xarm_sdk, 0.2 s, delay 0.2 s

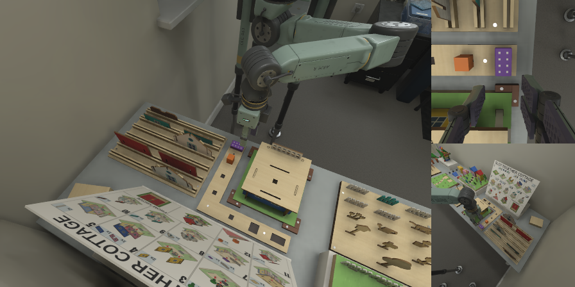R 618 73 89, 0 0 -100, -100 0 0, 42. Base. Camera 1004 153 621, -50 -24 -83, -43 90 -1
arm.set_servo_cartesian([618.4, 72.8, 88.8, 179.8, 0.1, -90.2])
arm.set_gripper_position(297)
base.move(0.0, 0.0, 0.0)

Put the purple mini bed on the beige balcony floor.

arm.set_servo_cartesian([617.6, 49.1, 48.3, 180.3, 0.0, -90.2])
base.move(-0.1, 0.0, 0.0)
